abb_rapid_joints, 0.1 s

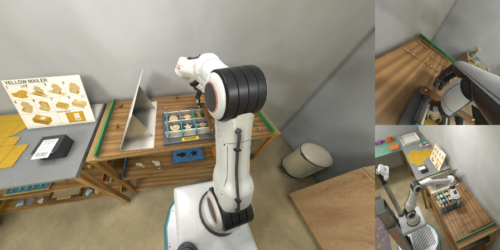R joints -6 20 94 -64 92 82, 617 -71 108, -2 2 -100, -3 -100 -2, 44, tips 21 34 177, 33 99 178, 9 99 178, -14 57 94, -30 56 84. Torso joints 389. Base. Camera 18 144 652, 64 -11 -77, -16 -99 0
MoveAbsJ [-6.0,19.7,93.7,-63.6,91.5,82.1], vmax, fine, tool0;
g_MoveTo 43.8;
Set_thumb [21.3,33.9,176.8];
Set_index [33.5,99.0,178.0];
Set_middle [8.7,99.2,178.2];
Set_ring [-14.0,57.4,93.5];
Set_little [-30.2,55.6,84.5];
Set_torso [389.4];
Set_base [0.0,0.0,0.0];

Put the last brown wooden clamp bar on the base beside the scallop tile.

MoveAbsJ [-3.9,19.0,92.0,-64.2,92.4,79.0], vmax, fine, tool0;
g_MoveTo 58.0;
Set_thumb [21.4,26.9,176.7];
Set_index [33.5,105.9,178.0];
Set_middle [9.2,106.5,178.2];
Set_little [-30.0,56.0,83.8];
Set_base [0.0,-0.1,0.0];
